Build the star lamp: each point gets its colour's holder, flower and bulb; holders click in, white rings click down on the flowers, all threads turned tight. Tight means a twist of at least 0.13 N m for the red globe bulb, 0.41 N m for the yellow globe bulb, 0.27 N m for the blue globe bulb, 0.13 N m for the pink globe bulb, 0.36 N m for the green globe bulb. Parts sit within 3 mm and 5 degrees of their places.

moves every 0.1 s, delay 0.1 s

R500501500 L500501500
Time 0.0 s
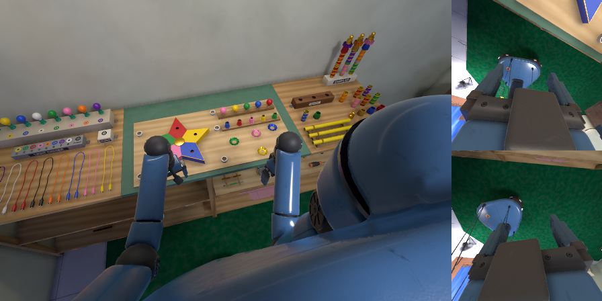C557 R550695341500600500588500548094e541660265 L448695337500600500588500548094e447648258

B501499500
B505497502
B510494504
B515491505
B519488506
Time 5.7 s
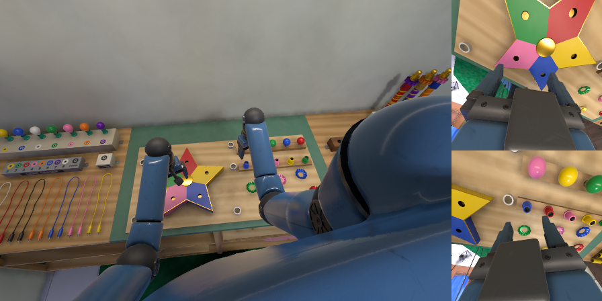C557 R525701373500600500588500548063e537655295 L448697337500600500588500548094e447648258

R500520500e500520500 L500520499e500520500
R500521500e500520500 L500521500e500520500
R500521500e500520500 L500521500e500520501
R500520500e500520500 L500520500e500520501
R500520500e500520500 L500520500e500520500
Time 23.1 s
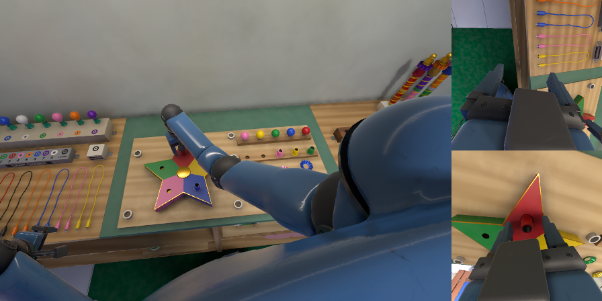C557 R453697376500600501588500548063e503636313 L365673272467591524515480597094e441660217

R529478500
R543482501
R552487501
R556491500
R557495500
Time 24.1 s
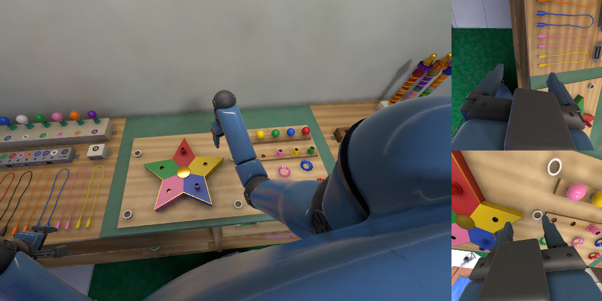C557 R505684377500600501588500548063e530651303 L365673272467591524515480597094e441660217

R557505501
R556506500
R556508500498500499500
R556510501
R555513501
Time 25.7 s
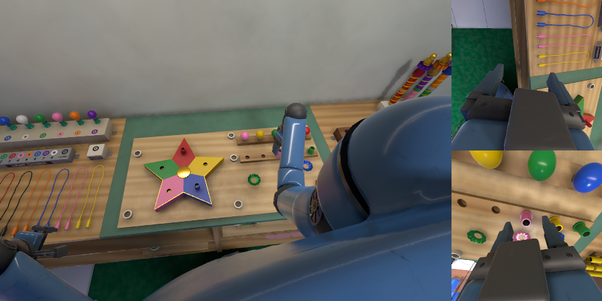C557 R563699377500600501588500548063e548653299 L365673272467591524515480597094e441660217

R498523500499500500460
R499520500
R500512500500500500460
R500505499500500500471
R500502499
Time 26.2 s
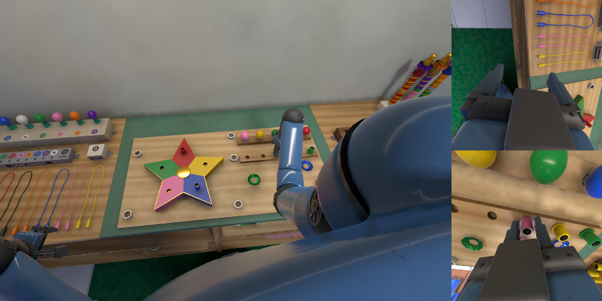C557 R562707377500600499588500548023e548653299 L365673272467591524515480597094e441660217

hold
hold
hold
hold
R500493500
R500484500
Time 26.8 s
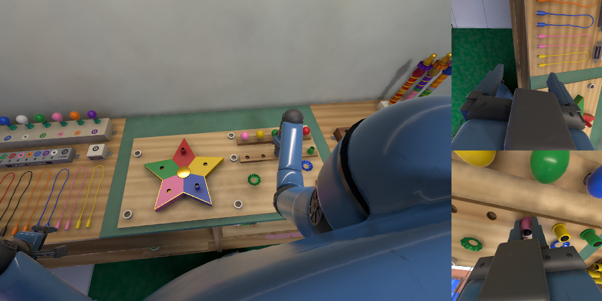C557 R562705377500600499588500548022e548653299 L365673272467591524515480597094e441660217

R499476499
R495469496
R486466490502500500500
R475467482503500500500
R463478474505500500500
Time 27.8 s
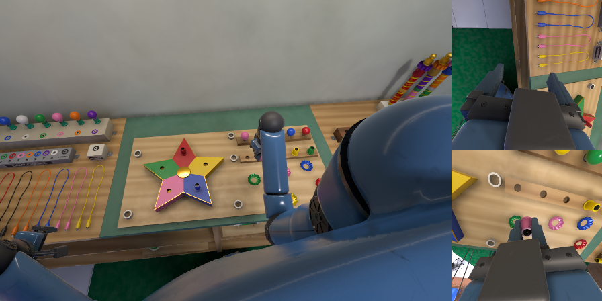C557 R530685357500599510588495548022e540659278 L365673272467591524515480597094e441660218

R447502474500500503500
R446502475500500504500
R445502476499500503500
R444502478498500502500
R443502480498500502500
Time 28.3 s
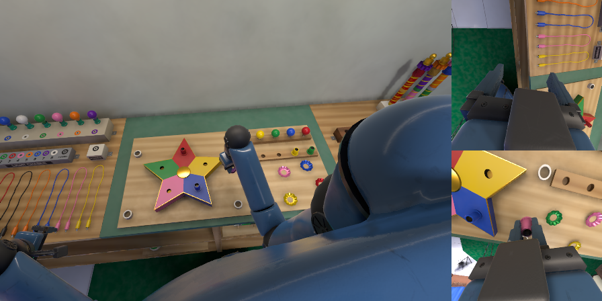C557 R500685343496599510588499548022e537659273 L365673272467591524515480597094e441660218

R443502482498500502500
R443502483497500502500
R443502484497500501500
R442502486497500500500
R442502488496500499500
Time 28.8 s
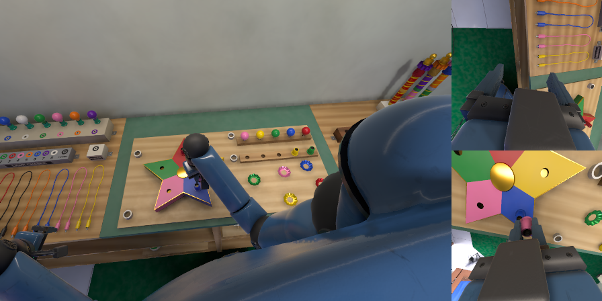C557 R469685334495600505588502548022e526657280 L365673272467591524515480597094e441660217

R442504489496500497500
R445508491496500496500
R456517494497500497500
R469524496
R483524498
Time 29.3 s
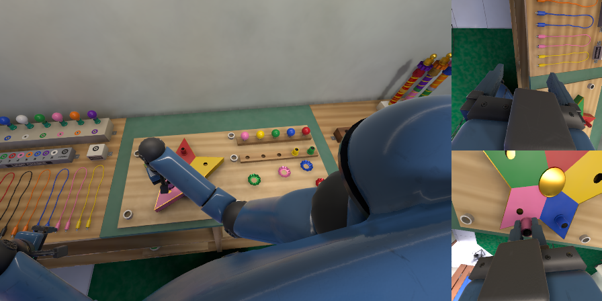C557 R444692330501600500588499548022e509651287 L365673272467591524515480597094e441660217

R493519499
R498511500
R500505500
R500502500
hold
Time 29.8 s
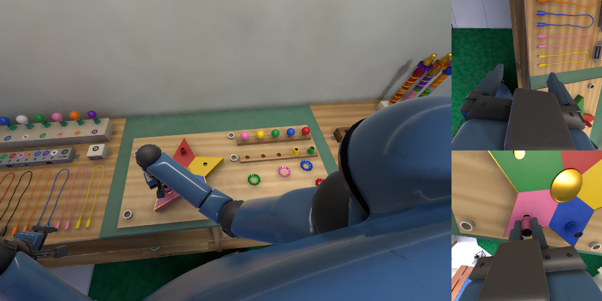C557 R442697330500600500588500548022e508651287 L365673272467591524515480597094e441660217

hold
R500503500
R500506500
R500509500
R500510500
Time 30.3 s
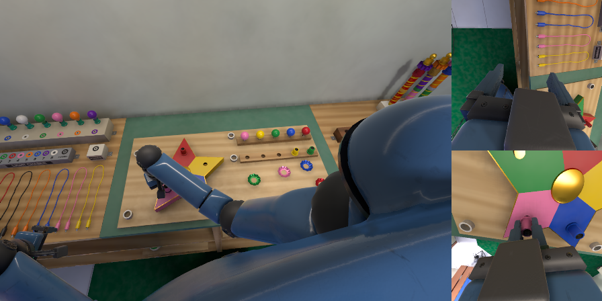C557 R442699330500600500588500548022e508651287 L365673272467591524515480597094e441660217

R500512500
R500513500
R500515500
R501519499
R501516499
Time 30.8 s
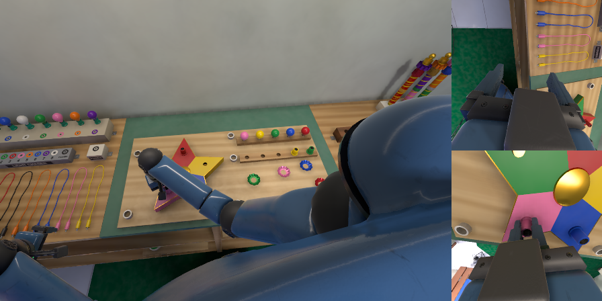C557 R441702331500600500588500548022e507651288 L365673272467591524515480597094e440660218

R501516499
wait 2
R500507500
R500500500
R500498500
hold
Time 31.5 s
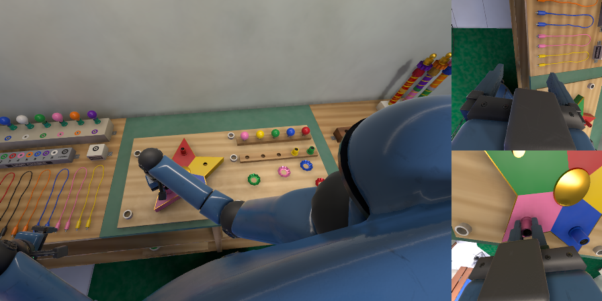C557 R442702330500600500588500548022e509651286 L365673272467591524515480597094e441660217

hold
R499500500500500500540
R499501500
hold
hold
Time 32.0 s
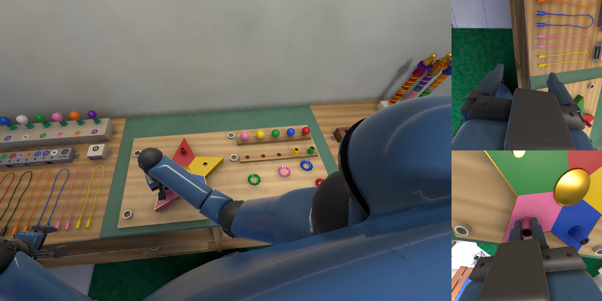C557 R442702330500600500588500548030e508651287 L365673272467591524515480597094e441660217

hold
R501501499
hold
R501499500
R500493500
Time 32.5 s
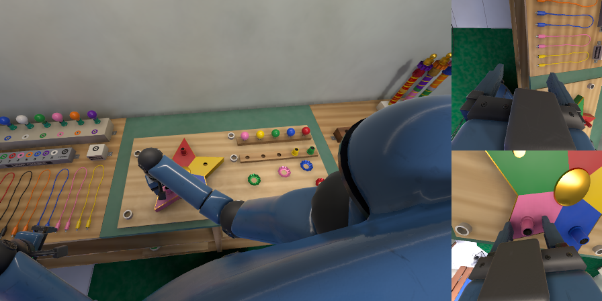C557 R442701330500600500588500548062e508651287 L365673272467591524515480597094e441660217

R501485500
R506477502
R515473506501500501500
R530475511502500502500
R544479516503500503500
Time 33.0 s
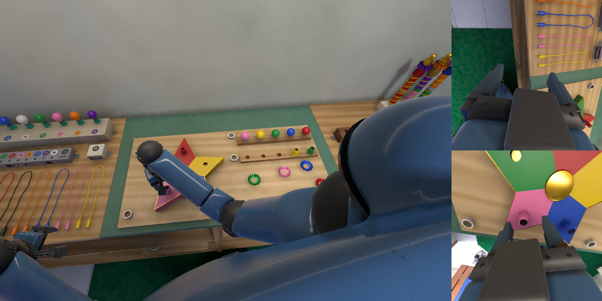C557 R447690332499600501588500548062e512652286 L365673272467591524515480597094e441660217

R552484520504500504500
R556488522505500505500
R557491522506500504500
R557494522506500502500
R558496522505500500500
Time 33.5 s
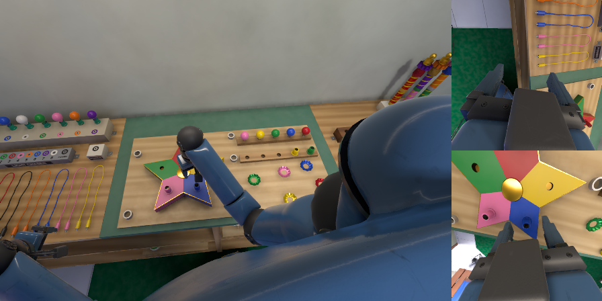C557 R476682343491599510588504548062e529658281 L365673272467591524515480597094e441660217

R560498522504500498500
R560500522503500497500
R560501522502500496500
R560502522502501496500
R560503522501501496500
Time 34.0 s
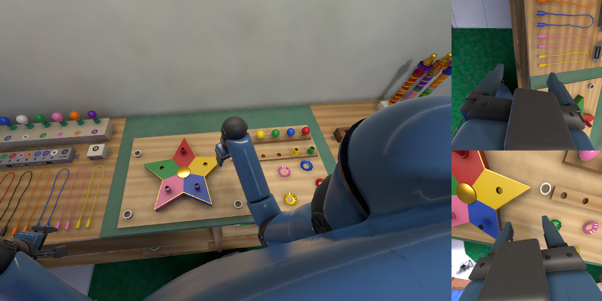C557 R509680355494599515588498548062e537659279 L365673272467591524515480597094e441660217

R560505521500500496500
R560506521499500496500
R561508521497500496500
R560509521495500497500
R559511520494501498500
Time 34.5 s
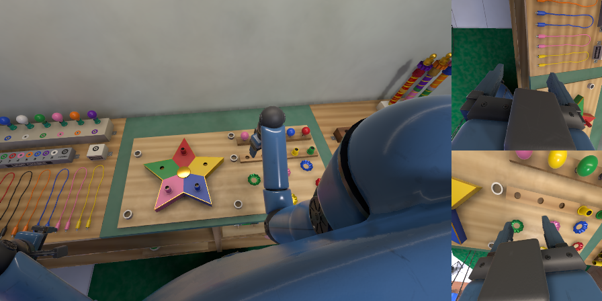C557 R542683366499599512588495548062e542657287 L365673272467591524515480597094e441660217

R559513519493501499500
R558516519493500499500
R556519519494500500500
R547521516
R537522513
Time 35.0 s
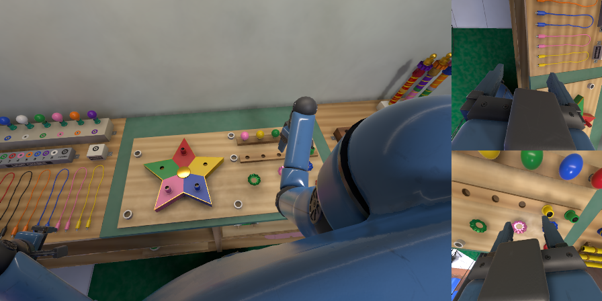C557 R572690376499600500588501548062e552651302 L365673272467591524515480597094e441660217

R523521509
R511517504
R505510502
R502504501
R500502500
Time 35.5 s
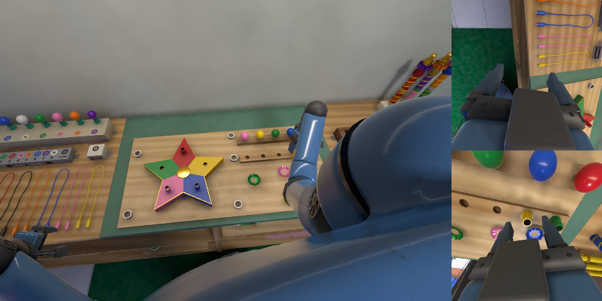C557 R581698379500600500588500548062e555650304 L365673272467591524515480597094e441660217

hold
R500503500500500500460
R500513499500500500460
R500523499500500499460
R500521499500500499460
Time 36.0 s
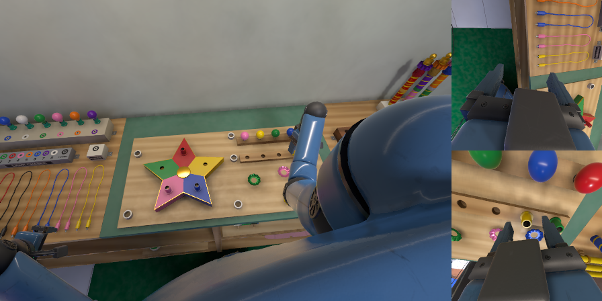C557 R581702379500600500588500548051e555650304 L365673272467591524515480597094e441660217

R500512500500500500469
R500505500
hold
hold
hold
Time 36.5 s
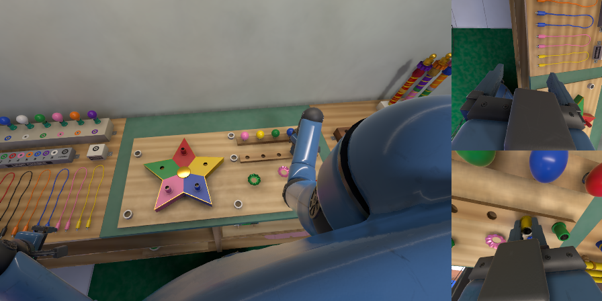C557 R581706379500600500588500548022e555650304 L365673272467591524515480597094e441660218

hold
R500496500
R500487500
R498476500
R494468499
R483464497
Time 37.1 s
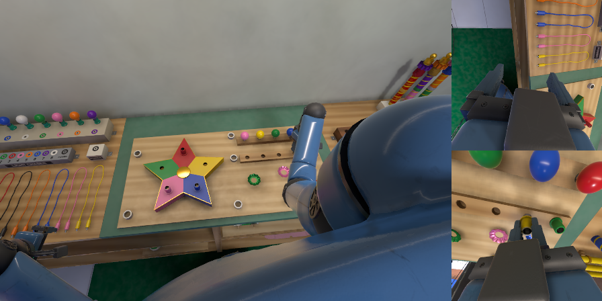C557 R580696379500600500588500548022e554650304 L365673272467591524515480597094e441660217

R470466494
R456477492501500500500
R447489492503500500500
R443497491503500500500
R442501491503499501500
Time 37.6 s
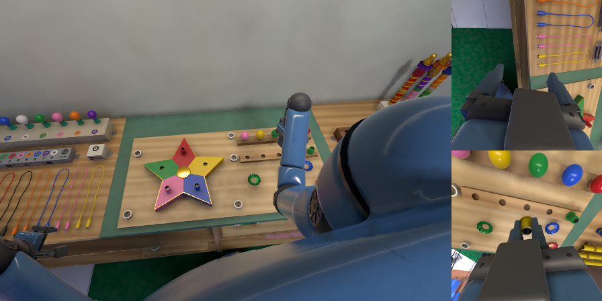C557 R556685375501600504588497547022e546654298 L365673272467591524515480597094e441660217

R442502491
R442502491501500501500
R442502490
R443502490500500502500
R442501490
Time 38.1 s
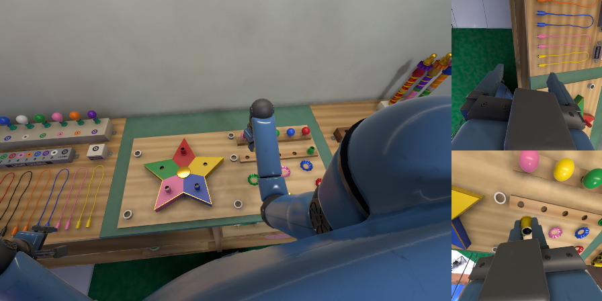C557 R524685370500600506588497548022e536655292 L365673272467591524515480597094e441660217

R442501490499500502500
R442502490
R443502490498500501500
R444503490496500500500
R446507490495500499500
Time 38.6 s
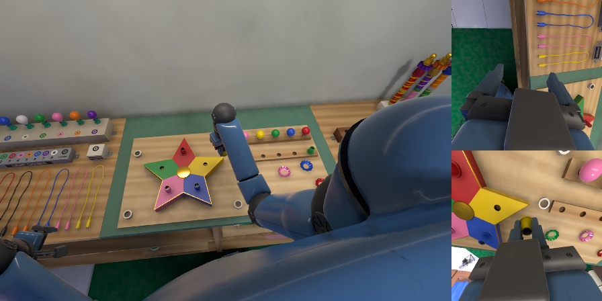C557 R492686364499600502588499548022e526653295 L365673272467591524515480597094e441660217

R457517492497500499500
R470525495
R485524498
R495518499
R499510499
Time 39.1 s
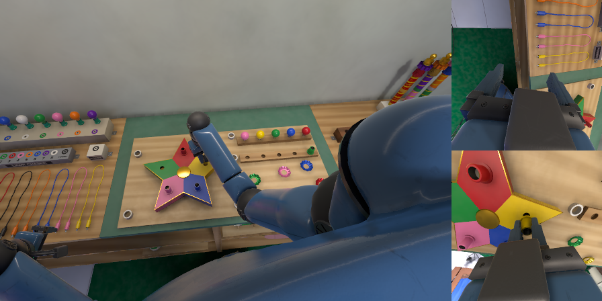C557 R478696361500600500588500548022e521652296 L365673272467591524515480597094e441660217

R500504500
hold
hold
R501503500
R501505500
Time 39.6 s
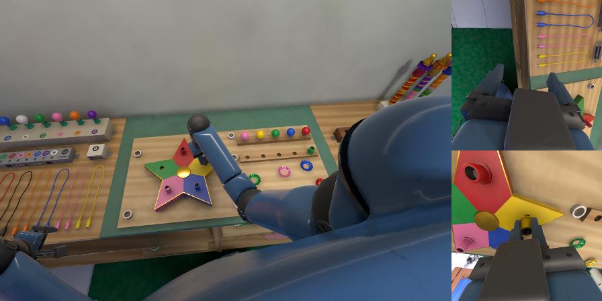C557 R478697361500600500588500548022e521652296 L365673272467591524515480597094e441660217

R501508500
R500510500
R500512499
R500513500
R501516499
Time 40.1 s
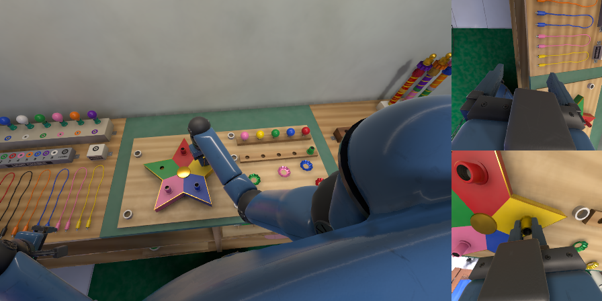C557 R477700362500600500588500548022e521652296 L365673272467591524515480597094e441660218

R501519499
R501518499
R501515499499500500500
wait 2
R501507499
R500500500
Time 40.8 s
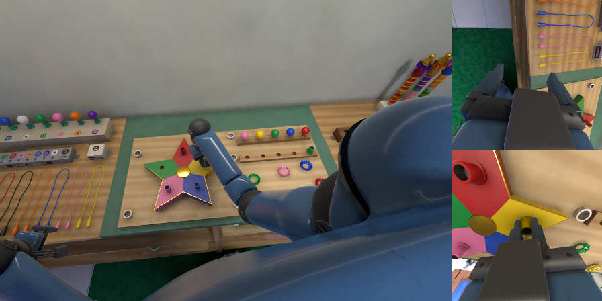C557 R477701363500600501588500548022e521653296 L365673272467591524515480597094e441660218

R500498500
hold
hold
hold
hold
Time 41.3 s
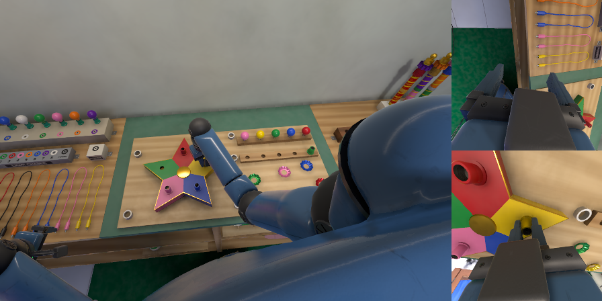C557 R478701361500600500588500548022e521652295 L365673272467591524515480597094e441660217

hold
R500500500500500500540
R500501500500500500540
R500501500500500500540
R500501500500500500540
hold
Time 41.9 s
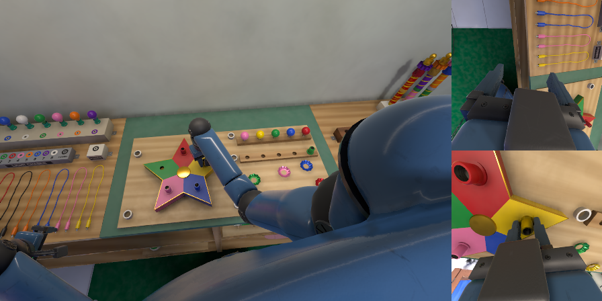C557 R477701362500600500588500548045e521652295 L365673272467591524515480597094e441660218

R501501499
hold
R500499499
R500493500
R501486500
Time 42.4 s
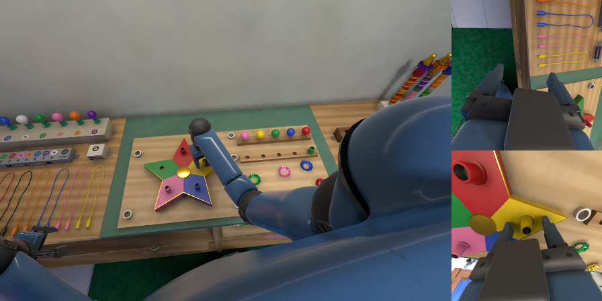C557 R478700361500600500588500548063e521652295 L365673272467591524515480597094e441660217

R505478501
R513473502
R527474505502500501500
R541478508504500502500
R551482510506500502500
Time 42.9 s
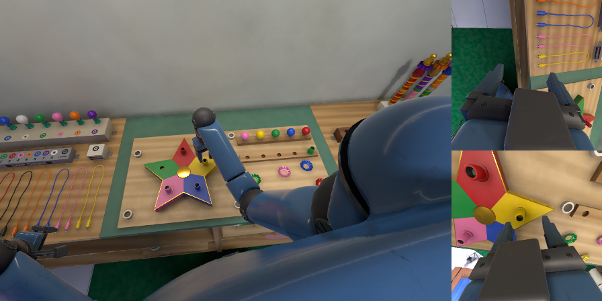C557 R487687363499600503588500548063e526653295 L365673272467591524515480597094e441660217

R555487510507500502500
R556491510506500501500
R557493511505500499500
R558496511503500498500
R558499510501500497500
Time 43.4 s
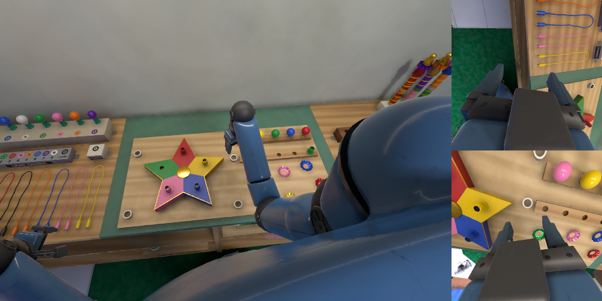C557 R517680369496599513588497548063e536656290 L365673272467591524515480597094e441660217

R558501509500500497500
R558502509500500497500
R559504509498501497500
R558505509497501498500
R558506509495500499500
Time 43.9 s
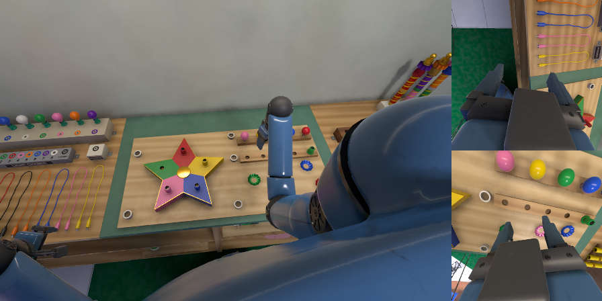C557 R550680374500599512588494547063e545655295 L365673272467591524515480597094e441660217

R557509509494500499500
R557511508494500500500
R557513508494500500500
R555516508496500500500
R552520508
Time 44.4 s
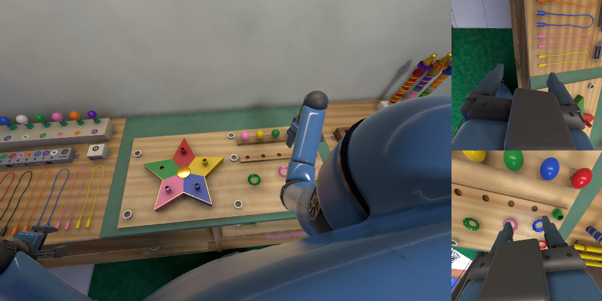C557 R581686378499600501588500548063e557649306 L365673272467591524515480597094e441660217

R544523508
R533524506
R520522504
R509517502
R502510501
